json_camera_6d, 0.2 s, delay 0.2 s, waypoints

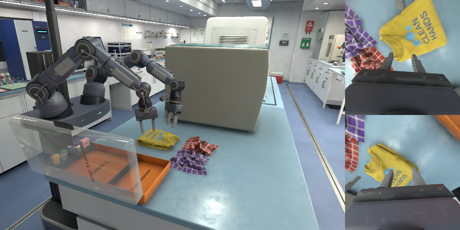R -131 79 1156, 5 90 44, -96 16 -22, 50. L -9 52 1234, -16 97 19, -52 -24 82, 51. Base. Camera 579, 2 -94 -34
{"right": {"position": [-0.131, 0.079, 1.156], "rotation": [0.273, 0.411, -0.870, -0.961, 0.164, -0.224], "gripper": 0.050}, "left": {"position": [-0.009, 0.052, 1.234], "rotation": [-0.838, -0.031, -0.545, -0.522, -0.243, 0.817], "gripper": 0.051}, "base": [0.000, 0.000, 0.000]}

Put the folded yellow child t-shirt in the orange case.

{"right": {"position": [-0.147, 0.077, 1.161], "rotation": [0.503, 0.309, -0.807, -0.858, 0.295, -0.422], "gripper": 0.047}, "left": {"position": [-0.014, 0.059, 1.215], "rotation": [-0.946, -0.013, -0.324, -0.311, -0.248, 0.918], "gripper": 0.048}, "base": [0.000, 0.000, 0.000]}
